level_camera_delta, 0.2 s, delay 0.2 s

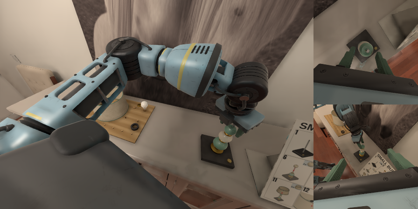R 415 39 22, -40 56 73, 71 -31 63, 110. L 269 313 238, 34 93 14, 38 0 -92, 54. Base. Head 35 41. Camera 506, 0 65 76, 100 0 0

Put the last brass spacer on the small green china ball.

R499500500 L432487532500493501500
